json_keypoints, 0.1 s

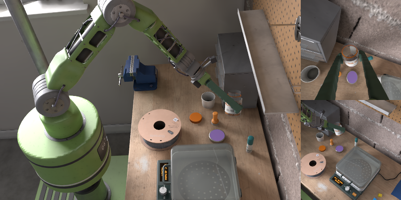R 773 152 143, 65 -15 -74, 29 -86 42, 71. Camera 577 -888 1290, -11 69 -72, 99 3 -12
{"arm": {"points": [695.0, 169.3, 232.6, 760.2, 190.9, 124.1, 786.3, 112.4, 162.5]}}

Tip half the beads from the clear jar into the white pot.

{"arm": {"points": [676.6, 177.0, 241.8, 734.8, 186.9, 128.4, 767.7, 118.7, 173.6]}}
